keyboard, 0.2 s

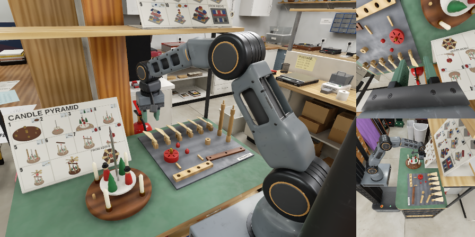R -102 372 715, -4 100 9, -91 0 -41, 36. Base. Camera 622, 1 47 88, 100 -2 0

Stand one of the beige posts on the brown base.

> d47 r4 w35 i3 e5 j1
